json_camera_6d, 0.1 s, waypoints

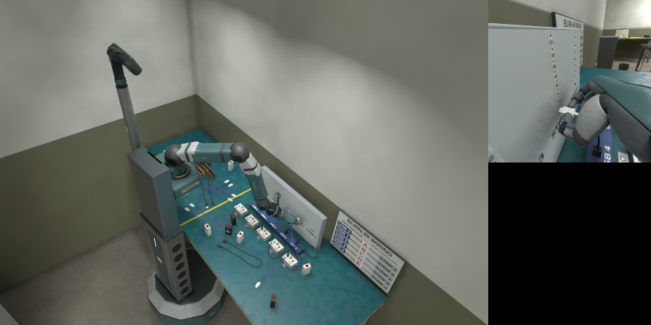R 299 327 1942, 57 30 76, 61 47 -64, 4, tips 17 34 106, 18 60 109, 6 45 63. Base. Camera 1617, 1 -76 -65
{"arm": {"position": [0.299, 0.327, 1.942], "rotation": [0.549, -0.832, -0.082, 0.609, 0.466, -0.642], "gripper": 0.004, "thumb": [0.017, 0.034, 0.106], "index": [0.018, 0.060, 0.109], "middle": [0.006, 0.045, 0.063]}, "base": [0.000, 0.000, 0.000]}

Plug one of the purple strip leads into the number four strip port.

{"arm": {"position": [0.305, 0.324, 1.947], "rotation": [0.552, -0.830, -0.078, 0.605, 0.463, -0.648], "gripper": 0.000, "thumb": [0.021, 0.060, 0.088], "index": [0.025, 0.032, 0.088], "middle": [0.006, 0.046, 0.062]}, "base": [0.000, 0.000, -0.001]}
